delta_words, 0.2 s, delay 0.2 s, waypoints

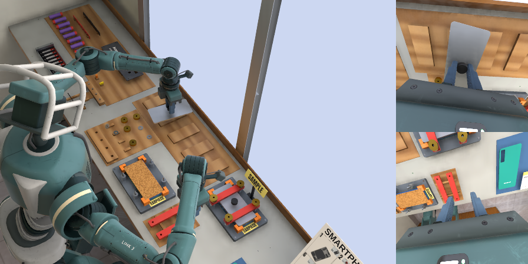R 53 1372 846, 0 100 -1, 54 -1 -84, 40. L -29 1472 1350, 1 100 0, 40 0 -92, 23. Base. Camera 1545, 4 77 64, 100 -5 0

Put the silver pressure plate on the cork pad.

R right 0 tipaway 0 L left 31 up 7 near 109 cw 30 close 6 B500500500
